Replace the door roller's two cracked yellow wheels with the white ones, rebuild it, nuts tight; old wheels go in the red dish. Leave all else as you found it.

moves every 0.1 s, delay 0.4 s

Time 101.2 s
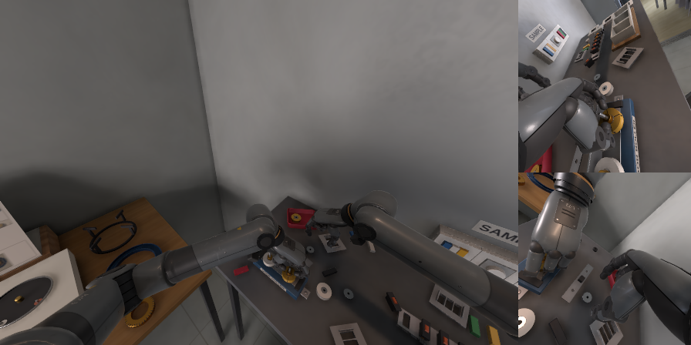C533 R550627343501600501429500570033t517512623i527580625m506544575r487540566e617587252 L523644325500600500403499524012t517474607i526434609m506457575r487460567e422608295

L500500500t500499501
Li500499501
hold
hold
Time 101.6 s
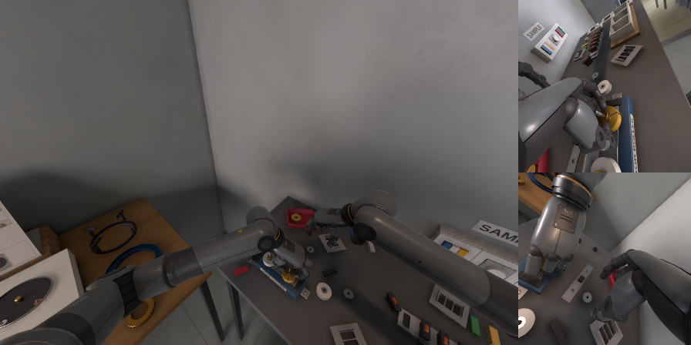C533 R550627343501600501429500570033t517512623i527580625m506544575r487540566e617587252 L523646325500600501403500524012t517474607i526435608m506457575r487460567e422609294

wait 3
Lt500496500i500505500
hold
Lt500496500i500505500
Li500505500
Lt500503500i500505500
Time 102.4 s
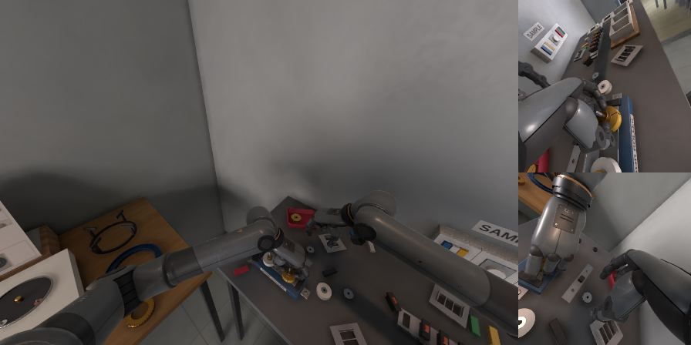C533 R550627343501600501429500570033t517512623i527580625m506544575r487540566e617587252 L523646325500600501403499524011t517473608i526434609m506457575r487460567e422609294

Lt500502500i500501500
Lt500499499i500501499m500500498r500500498
Lt501496498i500501498m500500497r500500497
Lt501495499i500503499m500500497r500500497
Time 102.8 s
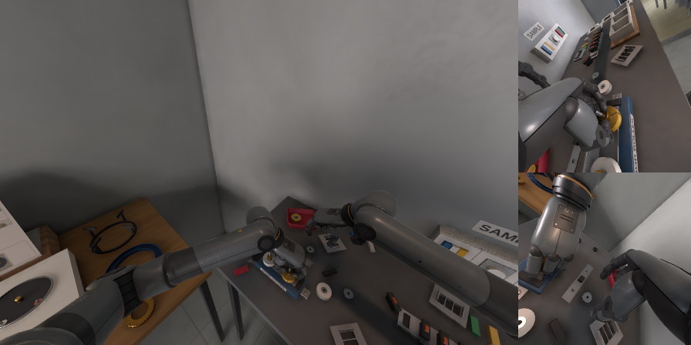C533 R550627343501600501429500570033t517512623i527580625m506544575r487540566e617587252 L523646325500600501403499524004t517469608i525440609m506457575r487460567e422609294

Lm500500497r500500497
Lm500500497r500500497
Lt500497499i500504498m500500497r500500497
Lm500500497r500500497
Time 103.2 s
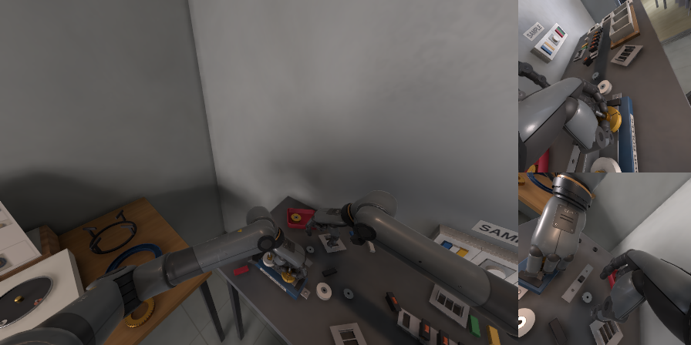C533 R550627343501600501429500570033t517512623i527580625m506544575r487540566e617587252 L523646325499600501403499524005t517470607i525441608m506457573r487460565e422609294

L500495500m500500497r500499498
L500487500
L500480500
L499478500m500499498r500499499
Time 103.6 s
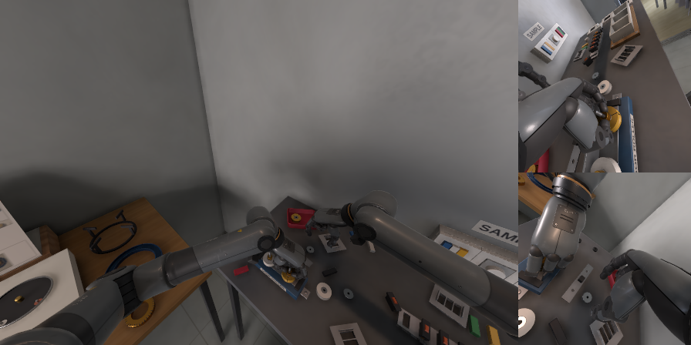C533 R550627343501600501429500570033t517512623i527580625m506544575r487540566e617587252 L523646325500600501403499524003t517469607i525442609m506457569r487460561e422609294

L495476500500498500500
L487476500500496500500
R495500496 L476479500500493500500
R487501491 L464485499499491500500
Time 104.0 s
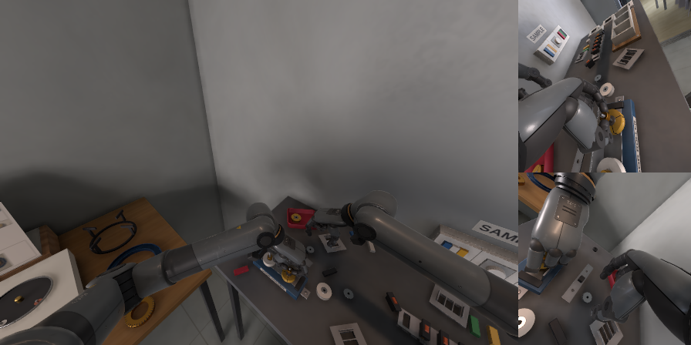C533 R550627343501600501429500570033t517512623i527580625m506544575r487540566e617587252 L523640325500600501403500524003t517469607i525442609m506456566r487459559e422607296

R476502484 L456490498499490500500
R467503477 L454494498500491500500
R462504473 L455496499500491500500
R461506471 L458497499499491500500
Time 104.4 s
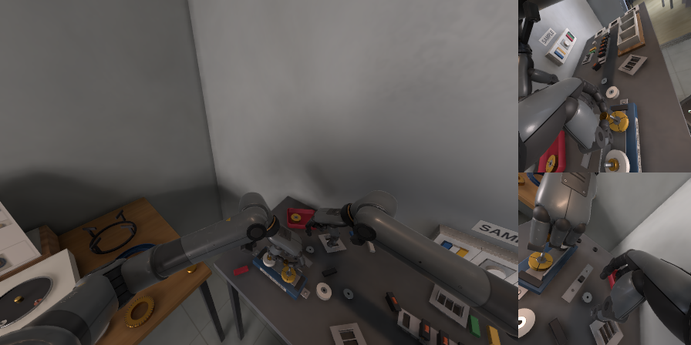C533 R549627342500600501429500570033t517512623i527580625m506544575r487540566e616587252 L517631325500600501402499518004t517469607i525442609m506456565r487458558e416605295

R464512474 L465498499499493500500
R470521478 L474499500500496501500
R480525486 L485499501500498501500
R492524494 L494500500
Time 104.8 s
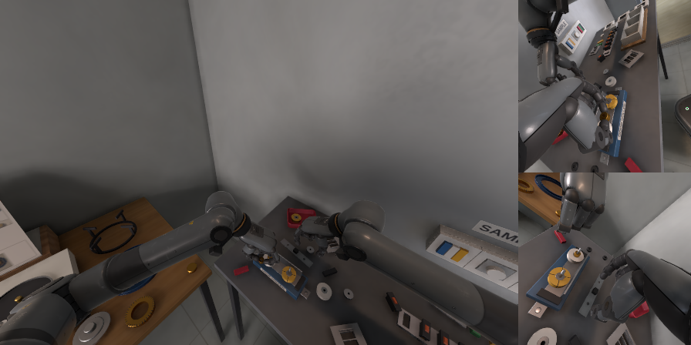C533 R537629334501600501429500570033t517512623i527580625m506544575r487540566e615591252 L498628325500600501400500503004t517469607i525442609m506456565r487458558e400602284

R499517499 L500500500
R501508500
hold
hold
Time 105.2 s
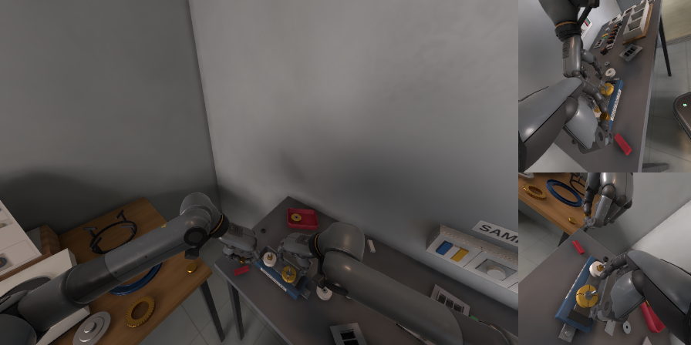C533 R524636324501600501429500570033t517512623i527580625m506544575r487540566e611599251 L486627325500600501400500496004t517469607i525442609m506456565r487458558e391598276

R500500500
R500505500
R500510500 L500500500
R500510500
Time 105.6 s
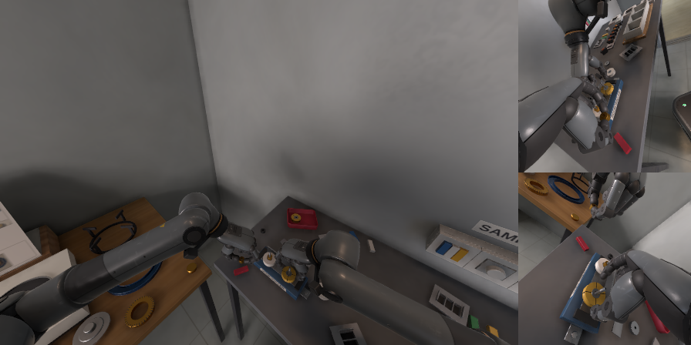C533 R523641324501600501429500570033t517512623i527580625m506544575r487540566e610601250 L486627324500600500400500496004t517469607i525442609m506456565r487458558e391598276

R500507500
R500504500
hold
hold
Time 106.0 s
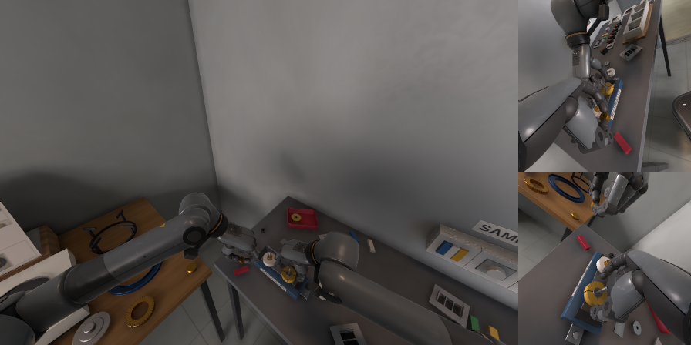C533 R523643324501600501429500570033t517512623i527580625m506544575r487540566e609602249 L486627324500600500400500496004t517469607i525442609m506456565r487458558e391598276

hold
Rt500505500i499495500
R500501500
Rt500505500i499494500
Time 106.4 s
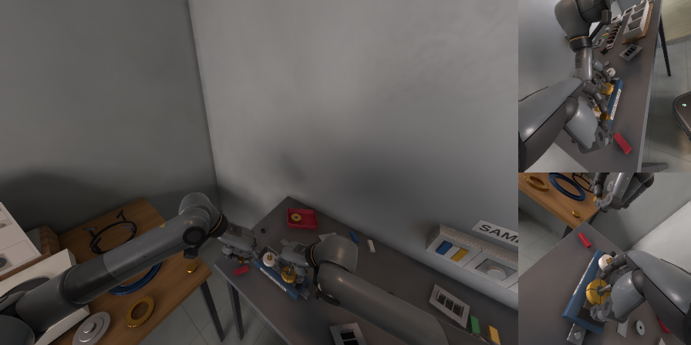C533 R523645324501600501429500570033t517512623i527580625m506544575r487540566e609602249 L486627324500600500400500496004t517469607i525442609m506456565r487458558e391598276

Rt500504500i499494499
Rt500499500i499493499
Rt501502500i500496499
Rt501507499i500494499m500500498r500500498
R500498499t501513498i499491498m500500497r500500497
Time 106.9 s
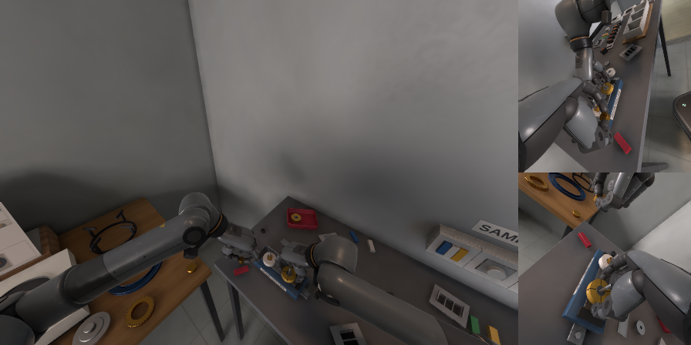C533 R523645324501600501429500570026t517517624i526574625m506544575r487540566e609602249 L486627324500600500400500496004t517469607i525442609m506456565r487458558e391598276

R500492499t501512498m500500497r500500497
R500486500i499489498m500500497r500500497
R500481500m500500497r500500497
R500479500m500500497r500500497
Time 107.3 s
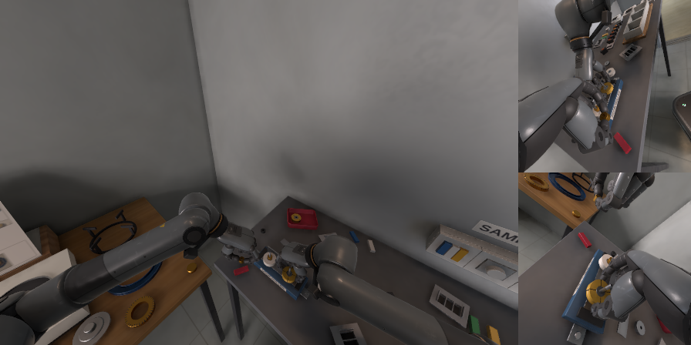C533 R523645324501600501429500570025t517516624i526572625m506544574r487540565e609602249 L486627324500600500400500496004t517469607i525442609m506456565r487458558e391598276

R500479500
R501480502m500500497r500500497
R506483513500502500500
R512487526500505500500m500500497r500501498
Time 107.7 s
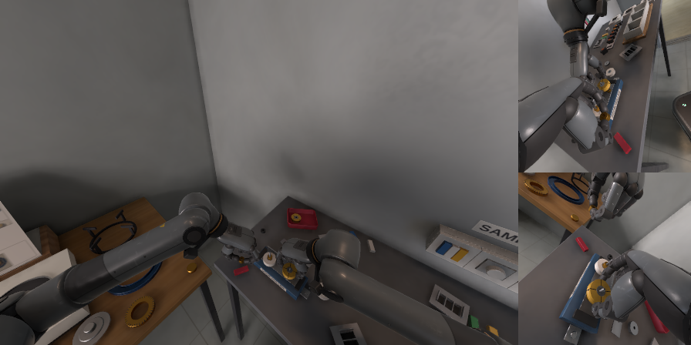C533 R523639324501600501429500570024t516518623i526572625m506544570r487540561e610601250 L486627324500600500400500496004t517469607i525442609m506456565r487458558e391598276

R517492538500507500500
R520496544500507500500t502511499m500501498r500501499
R522498547500508500500
R522499547500508500500
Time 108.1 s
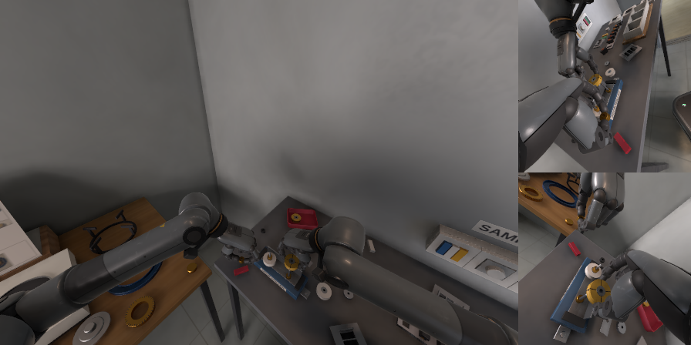C533 R526630330501600501431500573024t516518623i526572625m506544566r487541558e611597255 L486627324500600500400500496004t517469607i525442609m506456565r487458558e391598276

R522500546501508500500m500500499r500501499 Lt502497499
R522500546501508500500
R523499547501508500500
R522500547501508500500
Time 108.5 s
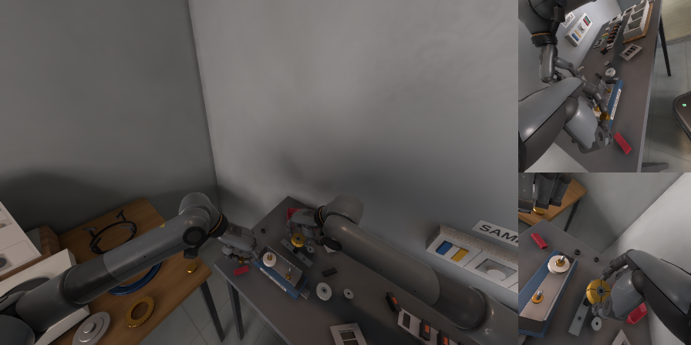C533 R534629347501600500439500579024t516517623i526572625m506545564r487541557e608595260 L486627324500600500400500496004t517469607i525442609m506456565r487458558e391598276

R522504546501508500500
R521509544500507500500
R518520539501507500500
R514529530501507499500
